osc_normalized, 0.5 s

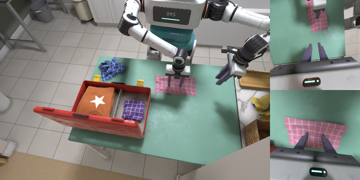R 390 99 13, 0 0 -100, -12 99 0, 59. L 405 313 162, 2 -21 -98, -99 -11 0, 26. Base. Camera 979 109 932, -46 -23 -86, -29 95 -9

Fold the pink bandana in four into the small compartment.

[-0.006, 0.004, -0.006, 0.001, 0.000, -0.006, 0.22, 0.000, 0.000, 0.000, 0.000, 0.000, 0.000, 0.59, 0.000, 0.000, 0.000]
